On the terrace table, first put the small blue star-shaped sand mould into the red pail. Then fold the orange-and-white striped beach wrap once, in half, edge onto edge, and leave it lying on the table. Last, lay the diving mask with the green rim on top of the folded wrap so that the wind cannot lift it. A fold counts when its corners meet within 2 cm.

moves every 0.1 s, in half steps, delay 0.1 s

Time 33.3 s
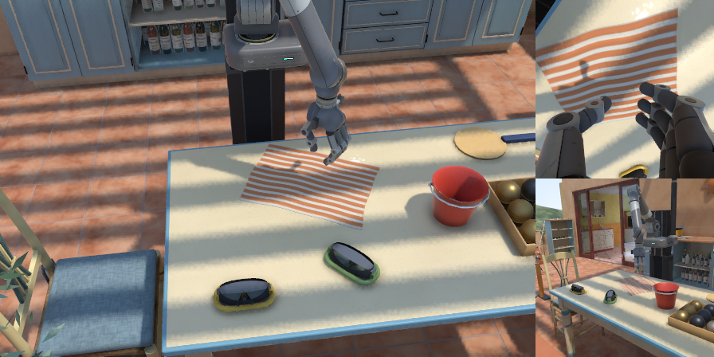C543 R534764563500600500580500441044t500465676i530533678m500532678r470532678e492612594

R406514531502488502500
R405518533502488504500
R405522533502486504500
R408526531502486502500
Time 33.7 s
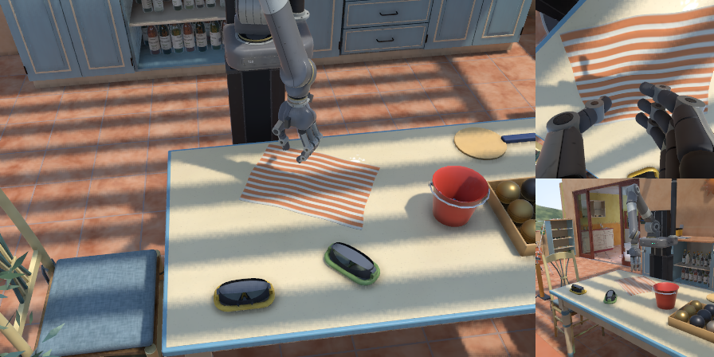C543 R513767570498600500586502449044t500465676i530533678m500532678r470532678e484609598

R408532529502488502500
R410538529502488504500
R418542528502488504500
R424544525502488502500
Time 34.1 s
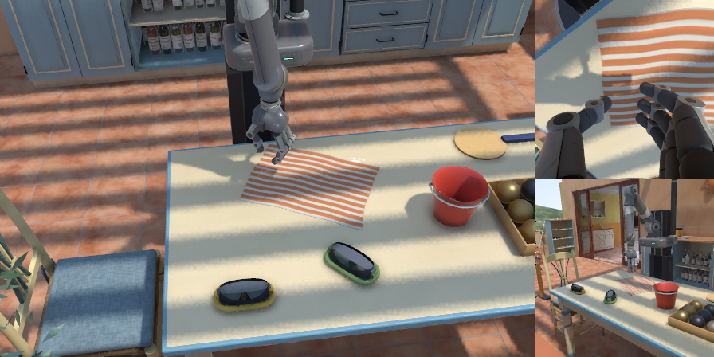C543 R493775577497600501591503458044t500465676i530533678m500532678r470532678e478610597

R437538521500490502500
R454528517500492502500
R475514509
R490504501
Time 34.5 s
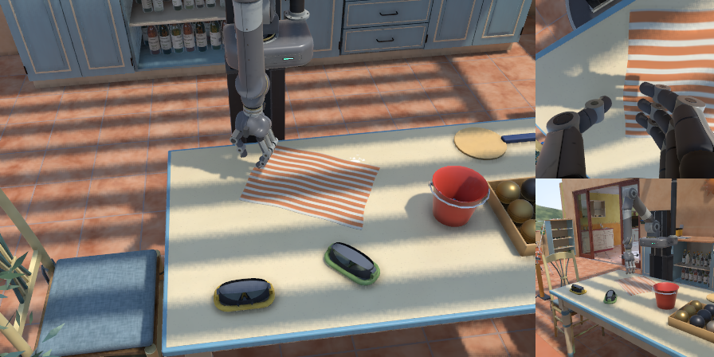C543 R481783582496600502593504464044t500465676i530533678m500532678r470532678e483615591

R496500500500500502500
hold
R502500500
hold
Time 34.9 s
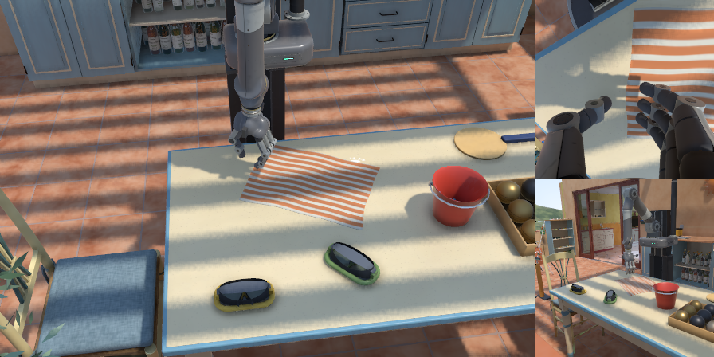C543 R480783582496600502593505465044t500465676i530533678m500532678r470532678e485615590

hold
R502518500
R504534498
R506540497
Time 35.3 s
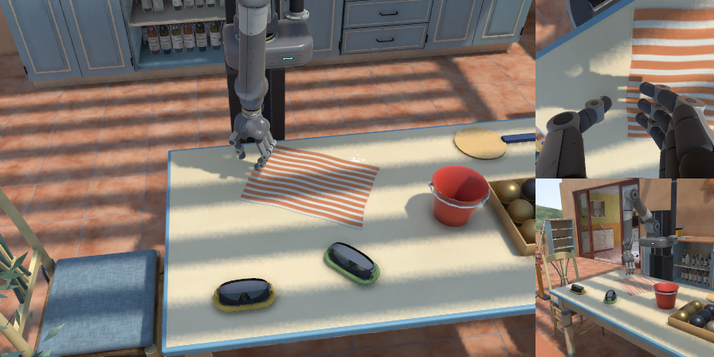C543 R480786582496600502593504465044t500465676i530533678m500532678r470532678e489617588

R502538498
R500532498
R500528498
R488518499500498500500
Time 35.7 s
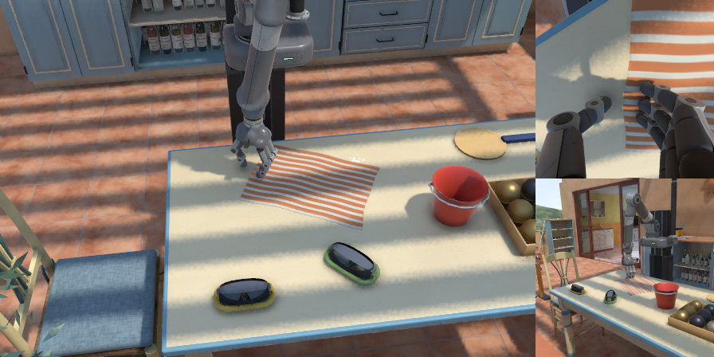C543 R481794582496600502593505465044t500465676i530533678m500532678r470532678e503627582

R468510496500496502500
R451510492500494502500r500501501e494518485
R443510489502494502500
R429510485502492504500r500501501
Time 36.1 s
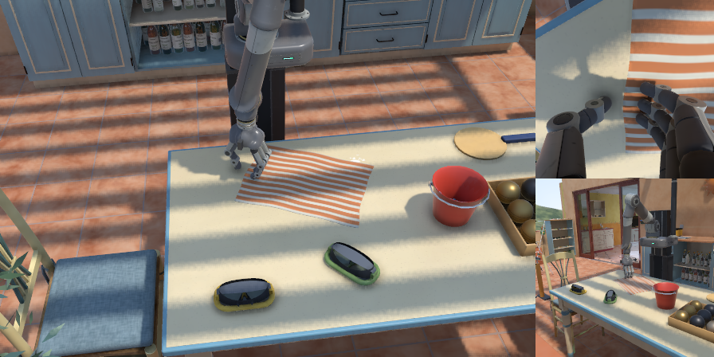C543 R474794580497600501595503469044t500465676i530533678m500533678r470532678e501629579

R416510482502492504500
R410510479502490504500e452518484
R408510477501490506500e458522485
R409510473501490506500i500499501e460522485
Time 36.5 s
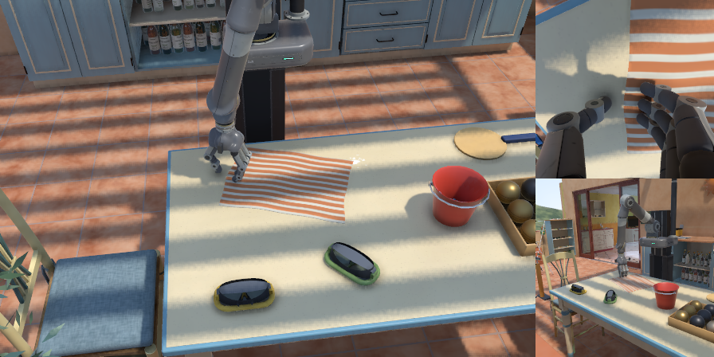C543 R457794576498600500597502476044t500465676i530533678m500533678r470533678e489630577

R407510471501490506500e466526482
R407510469501490506500e474530481
R409510467501490506500r500499501e476534481
R411510467501490506500e476536481
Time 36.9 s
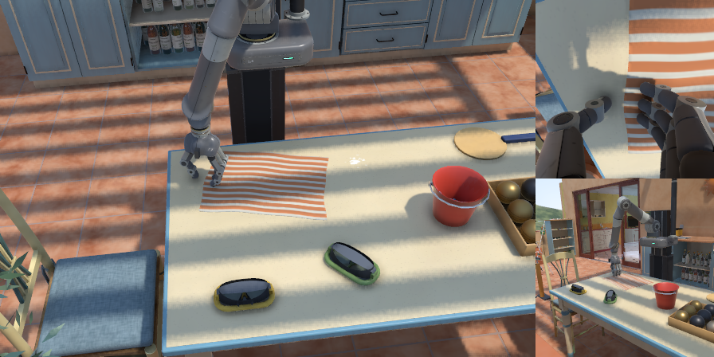C543 R438794571497600500599503484044t500465676i530533678m500533678r470534678e480634575

R414512465499490506500i500499501r500498501e476536481
R427512469500490504500e480534483
R445512475502494504500e488528486
R464512484501498506500r500498500
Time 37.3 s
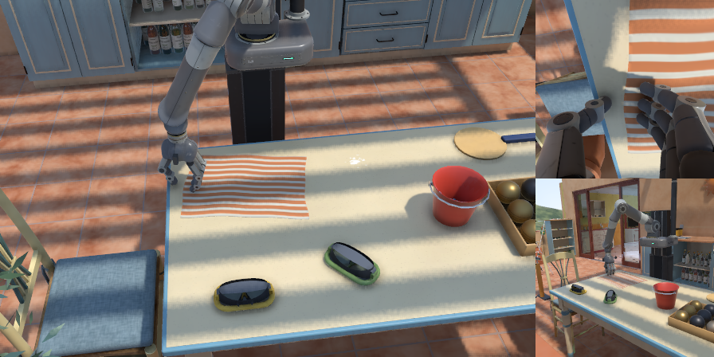C543 R422794564498600500600502493044t500465676i530533678m500533678r470533678e475640572

hold
R494512497499500506500r500498500
hold
hold
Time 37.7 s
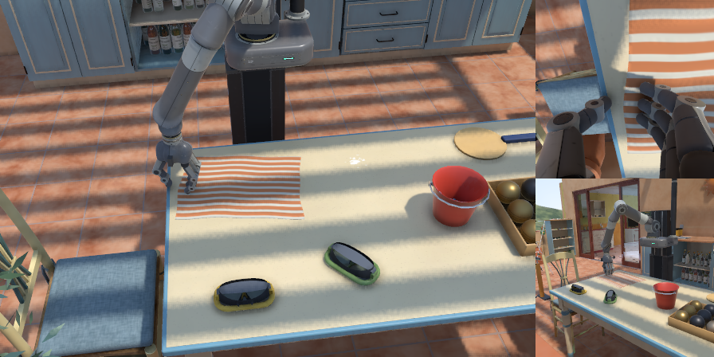C543 R420794563497600500600503494044t500465676i530533678m500533678r470533678e473642571

R476512495
R457512489
R447512488500498504500
R445512487
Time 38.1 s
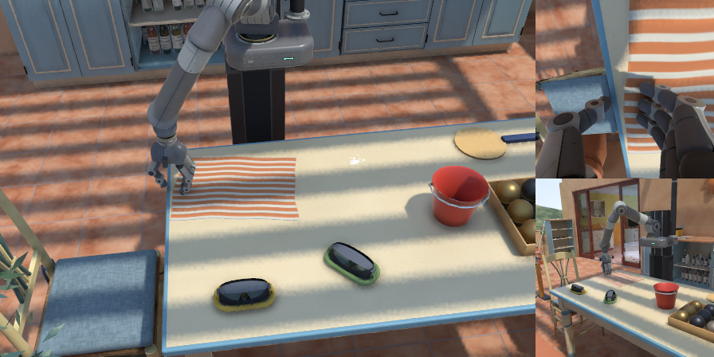C543 R414794561497600500600503494044t500465676i530533678m500533678r470533678e472643571

R451510488500498504500
R459508489498498502500r500498501
R475502491498500496500
R489498489497500488500
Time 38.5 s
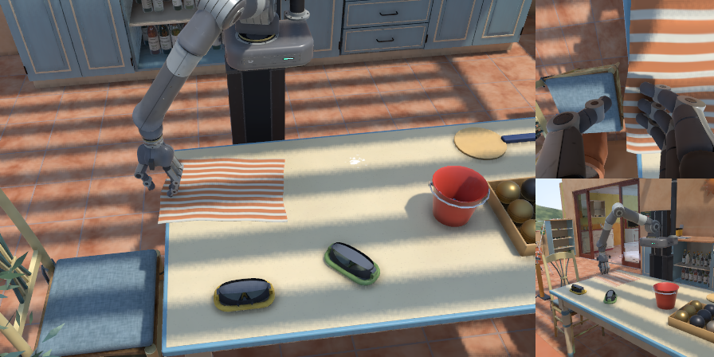C543 R405794559499600500600501496044t500465676i530533678m500533678r470532678e466647570

R495502477497500477500
R496508465498500468500r500501500
R497512461498500464500i500500499r500501499
R497512459498500464500
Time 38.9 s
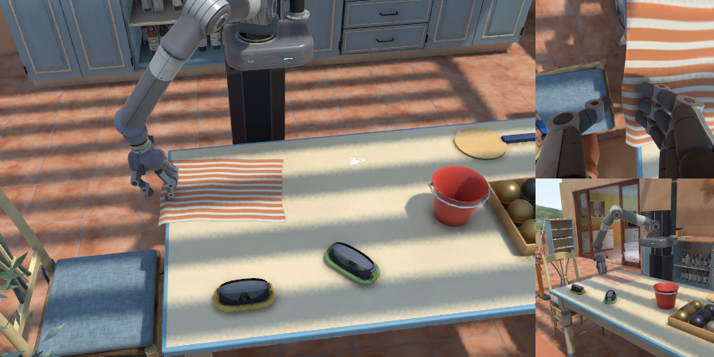C543 R405795553518598499598482496044t500465676i530532679m500533678r470531679e456651571

R499512460498500464500r500501499
R499514462499500462500i500501500r500501500
R497516461497500461500
R497516461496500463500
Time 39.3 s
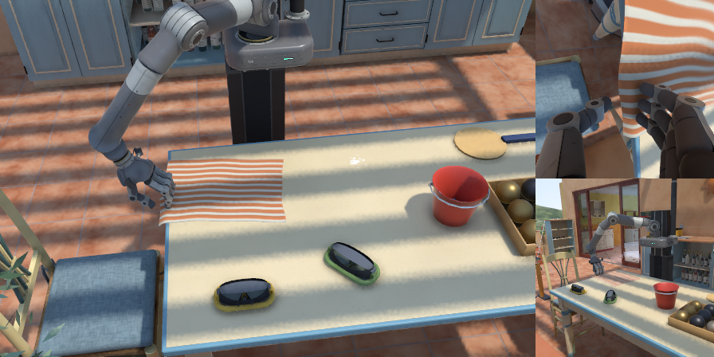C543 R405798545545589499589455496044t500465676i530532678m500533678r470532678e439664574

R502514466498500468500
R507510473497500473500
R516506486498500484500
R522502499
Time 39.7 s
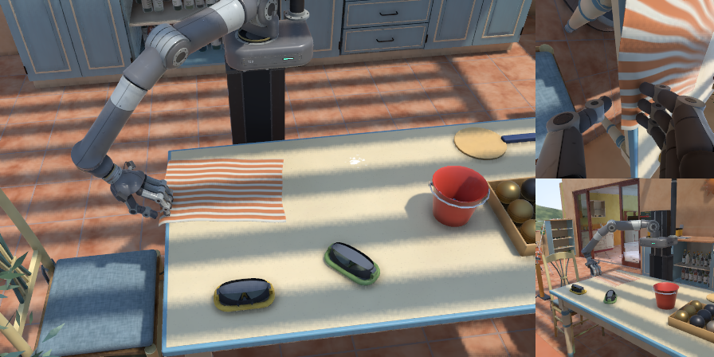C543 R406800538563577498577436497044t500465676i530532678m500533678r470532678e425681581

R524496501
R516492500498500502500
R504486500499500506500
R494482499
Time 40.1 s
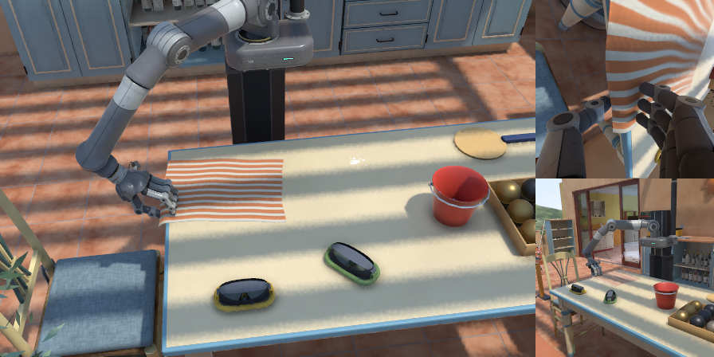C543 R410799538564577497577436498044t500465676i530532678m500533678r470532678e427679580

R496488500500500504500
hold
hold
R500500500
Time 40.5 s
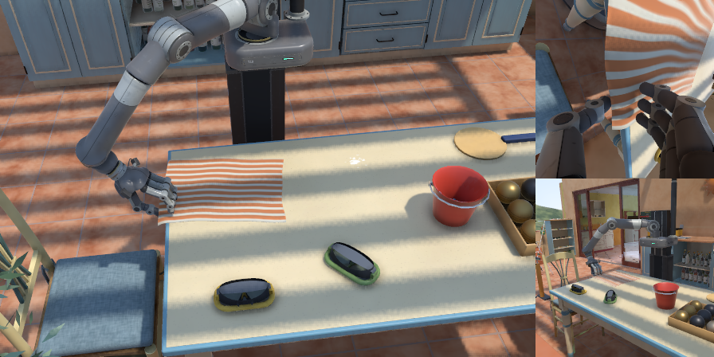C543 R410797538561579497579438498044t500465676i530532678m500533678r470532678e428676579

hold
Rt500511500i500491500m500490500r500491500
Rt500518498i500493502m500488498r500493502
Rt500518498i500493502m500487498r500493502
Rt500518497i500492501m500487497r500492501
Rt500517497i500489499m500489498r500490499
